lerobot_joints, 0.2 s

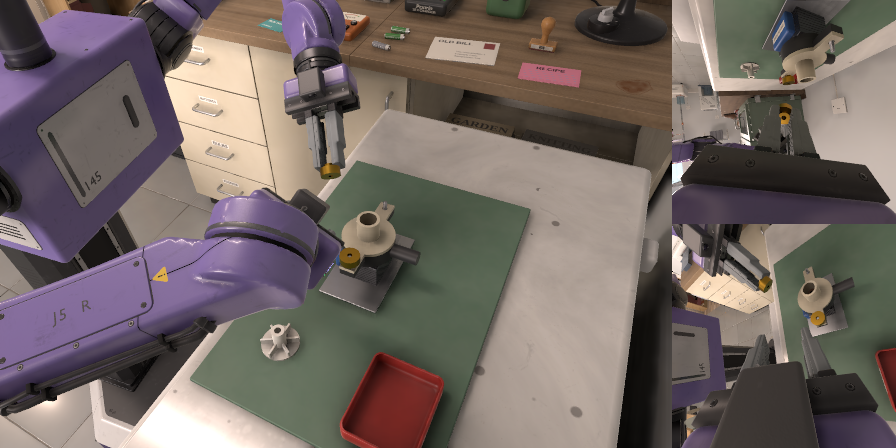R joints 105 48 88 84 115 98 117, 516 -116 185, -21 73 -65, 89 -13 -43, 46. L joints 142 47 48 121 134 20 132, 493 22 172, 37 -77 -51, 92 25 30, 15. Torso joints 630. Camera 704 -459 582, -28 64 -71, 94 35 -5
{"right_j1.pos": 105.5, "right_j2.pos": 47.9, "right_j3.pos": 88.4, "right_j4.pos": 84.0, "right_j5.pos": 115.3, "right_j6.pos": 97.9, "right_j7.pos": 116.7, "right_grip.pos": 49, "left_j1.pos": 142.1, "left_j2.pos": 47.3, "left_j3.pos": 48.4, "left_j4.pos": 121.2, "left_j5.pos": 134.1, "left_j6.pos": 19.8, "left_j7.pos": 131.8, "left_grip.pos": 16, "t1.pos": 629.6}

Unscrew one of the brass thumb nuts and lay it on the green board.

{"right_j1.pos": 100.0, "right_j2.pos": 50.4, "right_j3.pos": 91.8, "right_j4.pos": 84.4, "right_j5.pos": 124.2, "right_j6.pos": 95.4, "right_j7.pos": 114.1, "right_grip.pos": 49, "left_j1.pos": 128.5, "left_j2.pos": 53.0, "left_j3.pos": 59.4, "left_j4.pos": 122.3, "left_j5.pos": 137.6, "left_j6.pos": 13.4, "left_j7.pos": 124.7, "left_grip.pos": 0, "t1.pos": 629.7}
